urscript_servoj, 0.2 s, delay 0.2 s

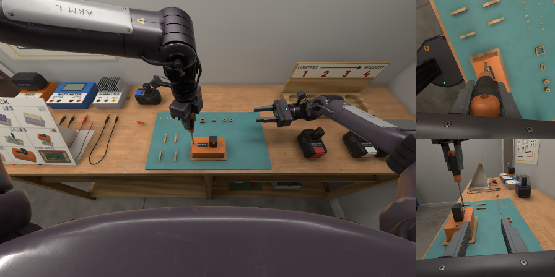R joints 62 53 -85 61 -40 75 -153, 547 -213 1037, 0 99 -11, 100 0 0, 46. L joints 120 21 -114 105 -70 23 58, 451 60 1111, 0 0 -100, 92 -40 0, 33. Torso joints 832. Base. Head 0 58. Camera 126 -2 1528, 53 0 -85, 0 -100 0
servoj([1.0883, 0.9200, -1.4763, 1.0713, -0.6936, 1.3151, -2.6654]) # right
rq_move(148) # right
servoj([2.0962, 0.3681, -1.9949, 1.8338, -1.2276, 0.4079, 1.0188]) # left
rq_move(179) # left
set_torso([0.832])
set_base([0.000, 0.000, 0.0000])
set_head([-0.0031, 1.0121])

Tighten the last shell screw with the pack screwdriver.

servoj([2.0884, 0.3645, -1.9861, 1.8249, -1.2387, 0.4073, 1.9107]) # left
rq_move(199) # left
set_base([0.000, 0.000, -0.0003])
set_head([-0.0057, 1.0112])
